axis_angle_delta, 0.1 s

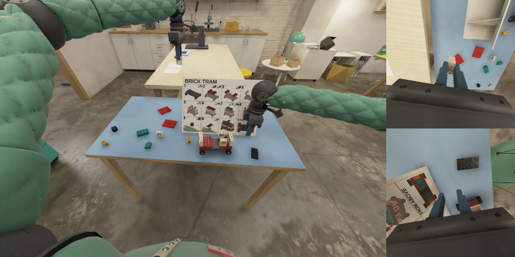R 625 -213 92, 0 0 -100, -100 8 0, 29. L 936 172 331, 0 1 -100, -99 14 0, 14. Base. Head 6 43. Camera 146 7 541, 72 8 -69, 11 -99 0

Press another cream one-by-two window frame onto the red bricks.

right position: 0.0 0.0 0.0
left position: -4.5 -2.6 0.5; rotation: -0.12 0.13 0.98 1.8; gripper: 0.0
